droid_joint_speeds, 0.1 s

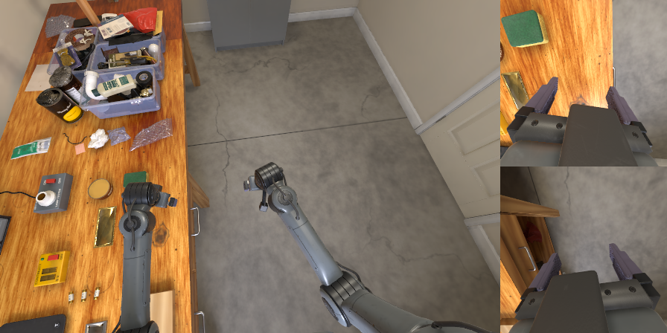R joints 3 -1 -22 96 2 -87 20, 459 -80 235, 18 7 -98, 1 -100 -7, 94. L joints -3 6 0 103 -4 -90 -14, 455 298 246, 18 11 -98, -30 -94 -16, 94. Torso joints 654. Base. Head -8 67. Camera 218 -9 1020, 39 -6 -92, -15 -99 0

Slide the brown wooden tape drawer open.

[0.00, 0.00, 0.01, 0.00, 0.00, 0.00, -0.01, 0.00, 0.01, 0.00, -0.01, -0.01, 0.00, 0.00, 0.01, 0.00, 0.000, 0.011, -0.030, 0.07, 0.00, 0.00]
